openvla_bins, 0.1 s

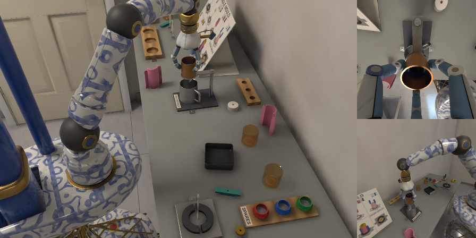R 40 -212 1308, 2 73 69, -33 65 -68, 53, tips 0 -34 146, 30 18 147, -30 17 146. Base. Camera 1707, -3 -73 -68

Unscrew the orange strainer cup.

128 128 128 127 109 110 67 128 128 128 128 128 128 128 128 128 128 128 128
